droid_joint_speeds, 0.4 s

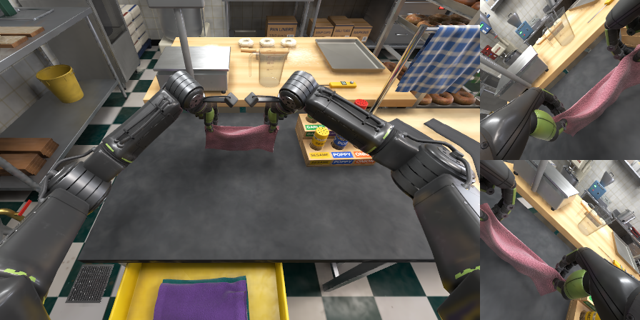R joints 70 27 -66 85 44 -76 46, 609 -102 965, -2 -1 -100, 99 13 -2, 4, tips 17 42 123, 24 61 125, 7 61 125, -10 43 56, -22 42 51. L joints 61 21 -52 84 35 -82 37, 612 95 966, 0 1 -100, -99 14 0, 6, tips 16 -40 122, 24 -62 125, 7 -61 124, -10 -43 56, -22 -42 51. Torso joints 445. Base. Head 0 50. Camera 102 0 1410, 64 0 -77, 0 -100 0

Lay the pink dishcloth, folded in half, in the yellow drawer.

[-0.06, 0.09, 0.01, 0.29, -0.04, -0.12, 0.15, 1.00, 0.000, 0.000, 0.000, 0.000, 0.000, 0.000, -0.001, -0.003, 0.001, 0.000, 0.000, 0.000, 0.000, 0.000, 0.000, -0.10, 0.11, 0.02, 0.31, -0.01, -0.13, 0.12, 1.00, 0.000, 0.000, 0.000, 0.000, 0.000, 0.000, 0.000, 0.000, 0.000, 0.000, 0.000, 0.000, 0.000, 0.000, 0.000, 0.000, 0.000, 0.000, 0.000, 0.00, 0.00]
